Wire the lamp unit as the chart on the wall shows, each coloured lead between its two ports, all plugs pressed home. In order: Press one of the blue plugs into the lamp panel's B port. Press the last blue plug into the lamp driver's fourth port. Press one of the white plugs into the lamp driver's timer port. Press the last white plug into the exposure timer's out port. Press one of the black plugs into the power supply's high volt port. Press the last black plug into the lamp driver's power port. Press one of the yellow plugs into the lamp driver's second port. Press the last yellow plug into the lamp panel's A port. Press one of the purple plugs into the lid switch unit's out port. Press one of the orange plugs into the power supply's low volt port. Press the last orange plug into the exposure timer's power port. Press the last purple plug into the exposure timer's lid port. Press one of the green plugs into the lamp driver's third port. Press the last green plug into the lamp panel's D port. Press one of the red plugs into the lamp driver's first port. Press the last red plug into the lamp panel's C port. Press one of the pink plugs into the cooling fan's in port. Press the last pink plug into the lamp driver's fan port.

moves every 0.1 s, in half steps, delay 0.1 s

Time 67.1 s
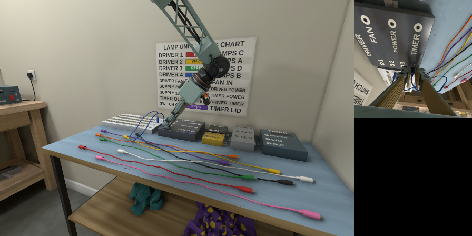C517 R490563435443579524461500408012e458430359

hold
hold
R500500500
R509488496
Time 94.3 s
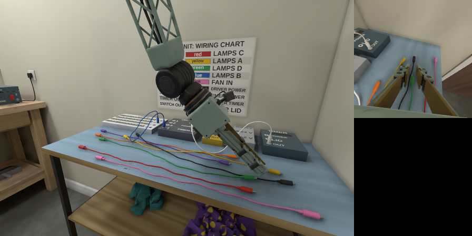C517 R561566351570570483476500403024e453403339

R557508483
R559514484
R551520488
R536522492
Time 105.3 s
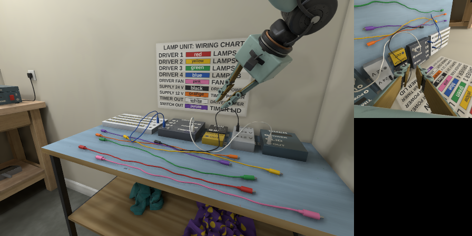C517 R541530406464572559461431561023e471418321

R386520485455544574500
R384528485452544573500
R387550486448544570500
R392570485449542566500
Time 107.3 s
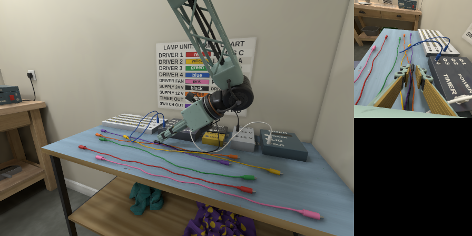C517 R486569408432560542552500585020e471432338

R484520512
R494512505
R498504501
hold
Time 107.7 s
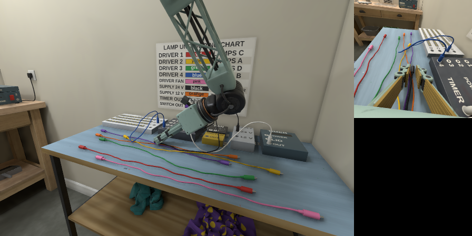C517 R484572410431560541552500585020e471433340

R500500500501500498480
hold
hold
hold
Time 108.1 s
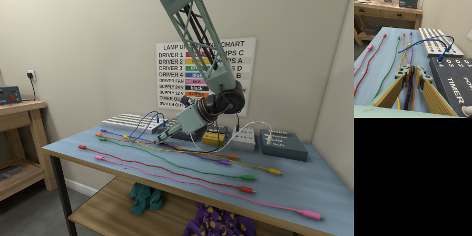C517 R484572410432560541552500585013e471433340

hold
hold
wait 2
R500482500
R501462502499500498500
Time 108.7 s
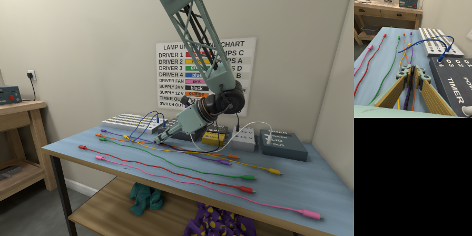C517 R484572410432560541552500585012e471432340

R507434504495498490500
R512416510490498483500
R520396516487498473500
R525388520483496466500
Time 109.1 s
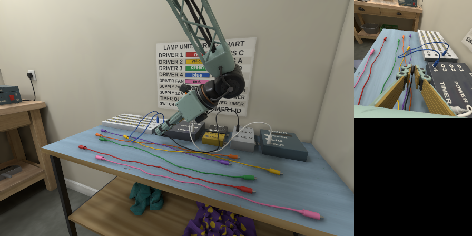C517 R486557411437567539552499585012e461415339

R534388527479496458500
R540394533475496451500
R547412539472496446500
R554432543471496442500
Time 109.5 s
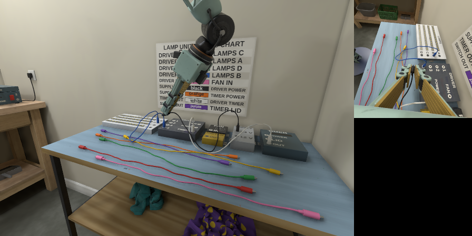C517 R493535416459587527549496587012e442393343

R559456548470496439500
R561472549470496439500
R560488551470496439500
R557502548471496442500
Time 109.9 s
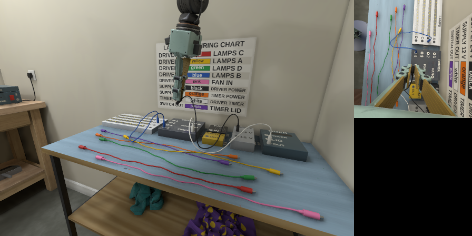C517 R505526426495600507545496589012e428388354

R551520546471496442500
R546536543473496444500
R537562538474496447500
R526592531475496451500
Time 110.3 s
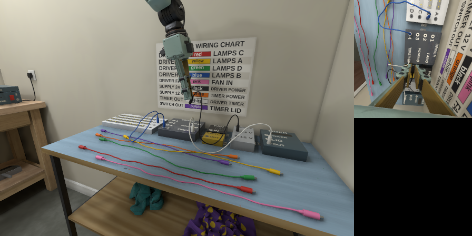C517 R516530435530595489541498591012e420395370

R516608523477496456500
R510602517483496466500
R503580511490496478500
R503558505
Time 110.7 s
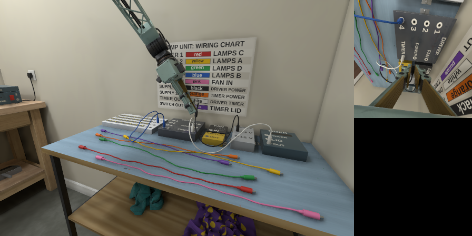C517 R519550439553582477539501592012e418410385

R500536500
R501516498
hold
R501502498500500500500
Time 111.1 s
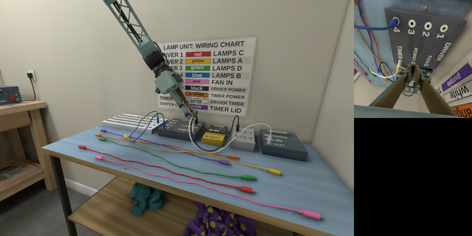C517 R519556439555580477538500592012e419412386

hold
hold
hold
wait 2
R500506500
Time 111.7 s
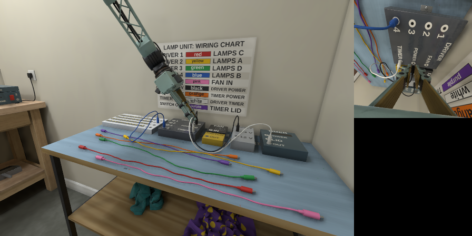C517 R519557439556580477538500592012e419413387

R498510499
R500512500
R500512500
R500512500
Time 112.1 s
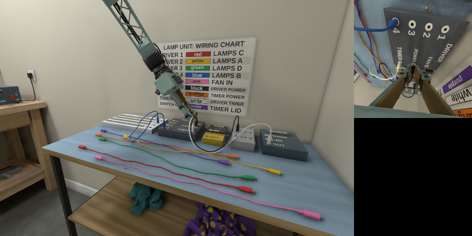C517 R519558439556580476538500592012e419414387

R500512500
R500514500
R500518500
R500520500
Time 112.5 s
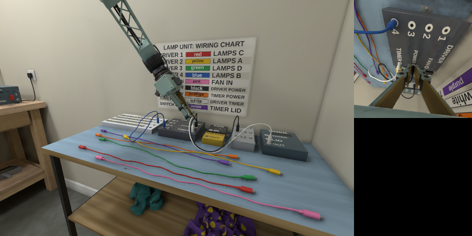C517 R519560439556579476539500592012e419415388

R500524500
R501524498
R501522498
R501524498
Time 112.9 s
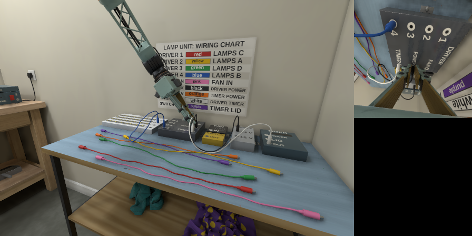C517 R519561439557579476539500592012e419416389

R501524498
hold
hold
R501518498
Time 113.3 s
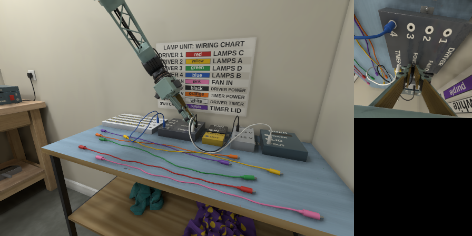C517 R519562439557579476539500592012e420417389

hold
R501516498
R501508498
R501500498
R501498498
hold
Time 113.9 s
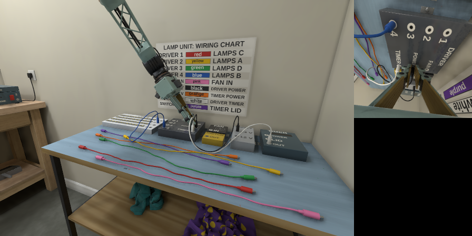C517 R519562439555580477538500592012e420416388

hold
R500500500500500500511
hold
hold
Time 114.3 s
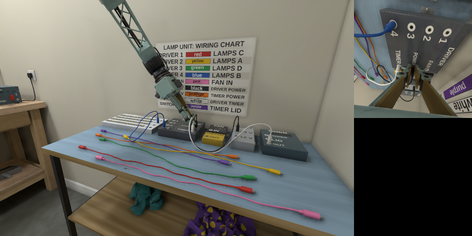C517 R519562439555580477538500592020e420416388

R500500500
R495492503
R484476506
R472452511498498499500
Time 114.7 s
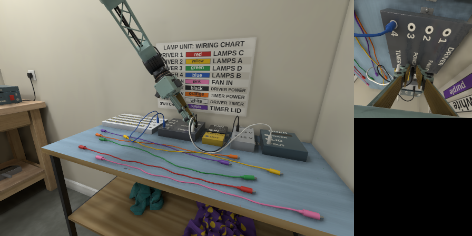C517 R518560440555580477538500592024e419414388

R464426515494494500500
R472406511482482505500
R488388499468466509500
R511396478458452515500
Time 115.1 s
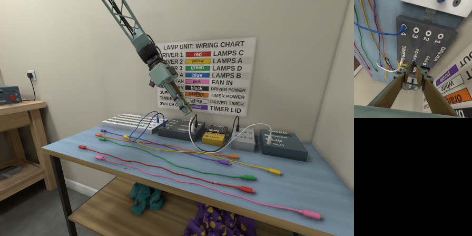C517 R512542441557579476525512596024e411403384

R530422461451446517500
R544448450447444516500
R551472440443442517500
R554484428442440519500
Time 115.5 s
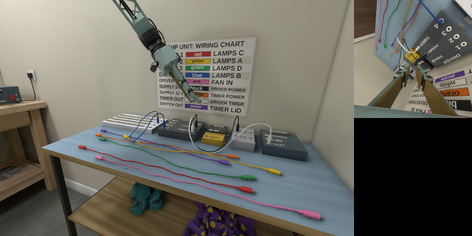C517 R519529432558576472482546587024e413397378

R561500420440438520500
R560508415440438520500
R559512413438440521500
R562514410437440523500
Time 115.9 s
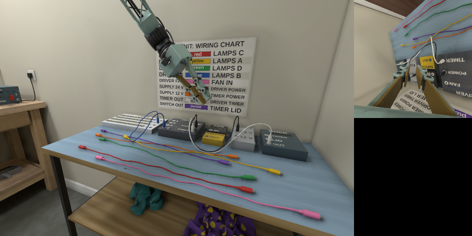C517 R532530414560572466441569543024e420397372

R560514409437440523500
R560516407436440525500
R560522407436440527500
R560540407433440530500
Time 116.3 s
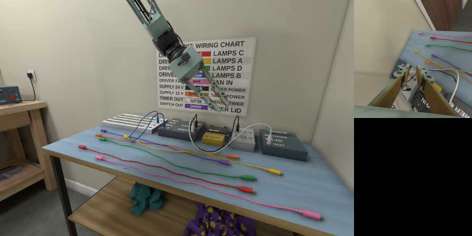C517 R545534395563568462423560480024e429398365

R559558407431442530500
R551582419436446527500
R540598433443452525500
R530602448455462520500
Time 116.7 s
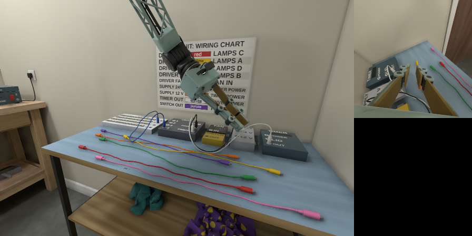C517 R556549377565563457432522430024e441408363

R521596464464472515500
R513574477476480512500
R508554486483486508500
R502526492
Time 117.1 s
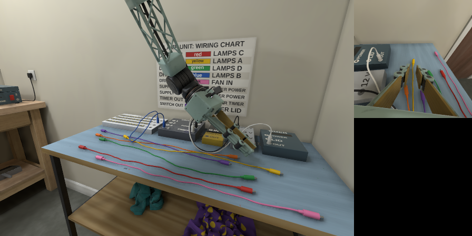C517 R559565371566560454443500418024e448420365

hold
hold
hold
R512504493
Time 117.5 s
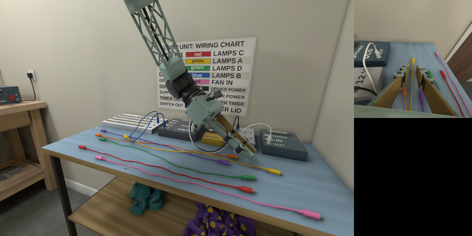C517 R560566371566560455444500417024e448421365

R525506484
R541508472
R551510469
R554514466500500500500
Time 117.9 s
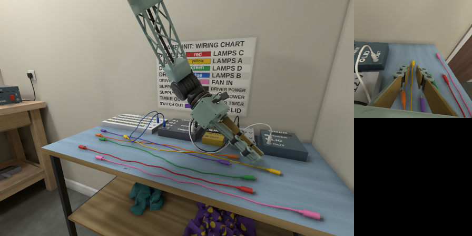C517 R567568367565560454443500418024e453424361

R546522470
R531524480
R518522489
R507512498
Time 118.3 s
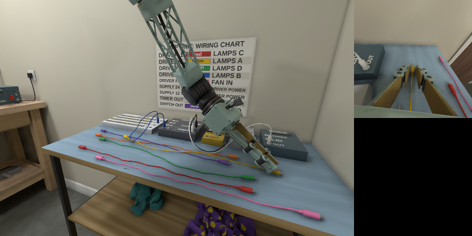C517 R574572362565560454443499418024e458429359

hold
hold
R498500499500500500477
hold
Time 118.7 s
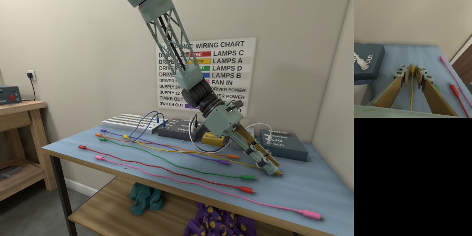C517 R575573362566560454443500418024e458430359

hold
hold
hold
hold
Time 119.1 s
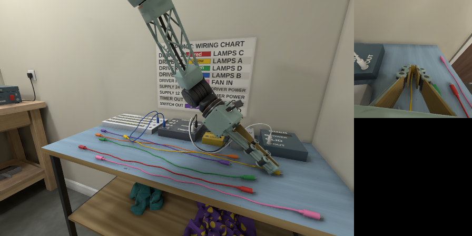C517 R574573362566560454443500418012e458430359

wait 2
R500482500502500501500
R496460499
R484432499508502507500
R471416500514502515500
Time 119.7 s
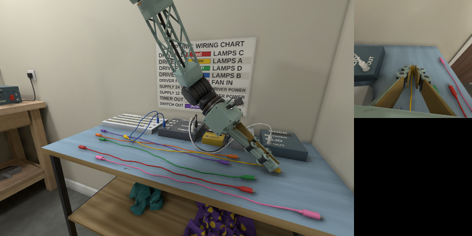C517 R574568362566561455443501418012e456423356

R452408501523504521500
R437410500528504527500
R415426500529506529500
R393446502530506532500
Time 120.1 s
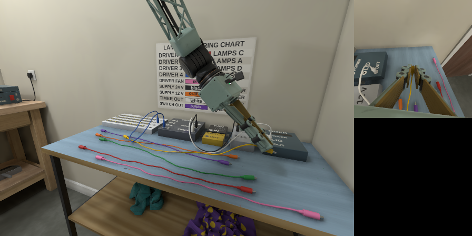C517 R563549362557574465442506419012e445398345

R379466506530506532500
R376476512528506533500
R379480523528506533500
R382474534528506533500
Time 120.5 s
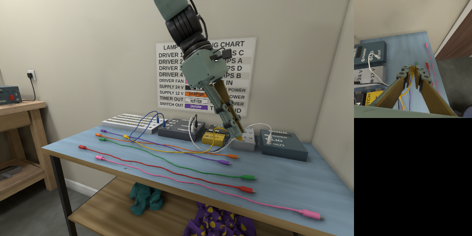C517 R538542364542589480438512422012e433381336

R387466546526506533500
R394460557526504533500
R401460569526504533500
R411460578526504533500
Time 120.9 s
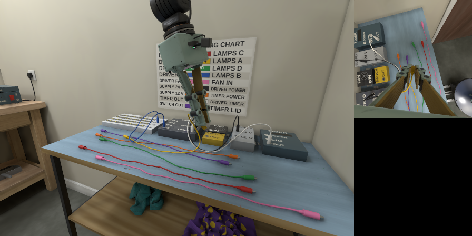C517 R515535374525597495433513427012e422371331

R423466594524504532500
R436470606525504530500
R453478618525504530500
R469486622525504528500
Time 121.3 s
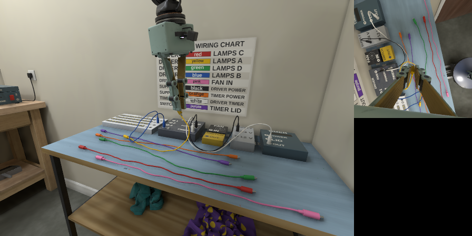C517 R500528393507599509428511431012e420370334

R481494628526502526500
R489498630524502524500
R493500631524504524500
R495506632524504524500
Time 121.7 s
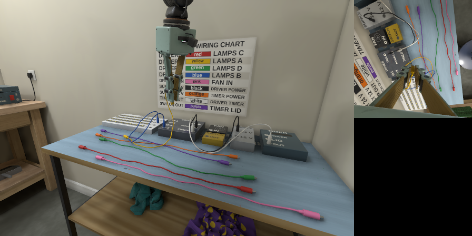C517 R496526419491597522425507434012e427380343

R495520626526504524500
R497540618530504527500
R500574594530506527500
R502600563528506527500
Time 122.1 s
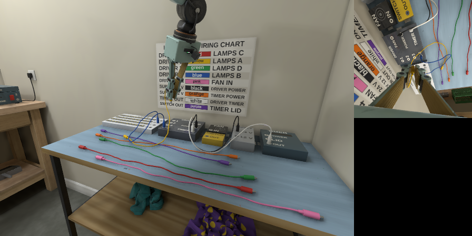C517 R495532444475591534423502437012e438398354

R504608537525506522500
R506598521520504516500
R502574509512504508500
R501552502
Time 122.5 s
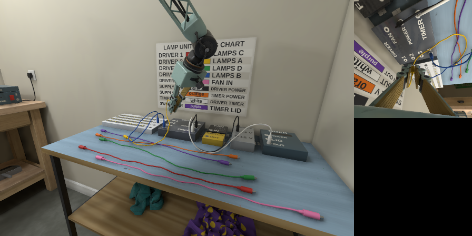C517 R496552451463581546421499438012e451415357

R500528500502502499500
hold
hold
hold
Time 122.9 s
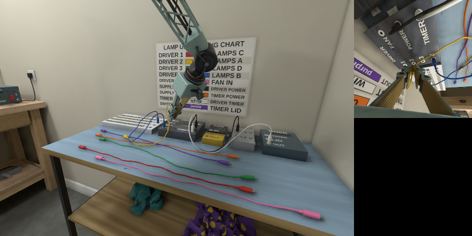C517 R496557452463580548421500439012e451417357

hold
R500504500
R498508499
R498512499
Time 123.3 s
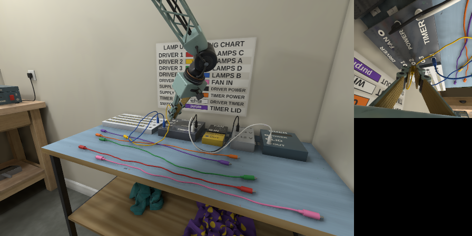C517 R496558452464580548421500439012e452417357

R500512500
R500512500
R500512500
R500514500
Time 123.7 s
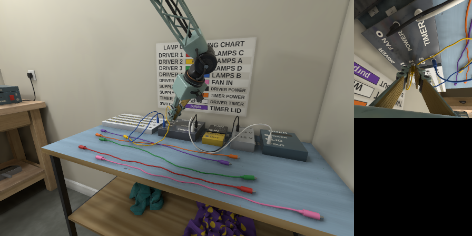C517 R496560452463580548421500439012e452418358

R500516500
R500520500
R500522500
R500524500
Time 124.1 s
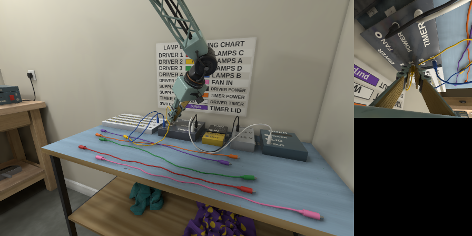C517 R496562452463579548421500439012e453420358

R498520499
R498524501
R498524501
R498522501
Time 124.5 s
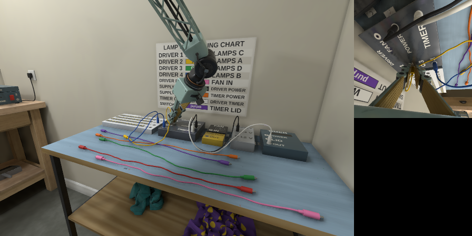C517 R496563451463579549421500439013e454421358

R500502500500500500500
R499502502498500499500
hold
hold
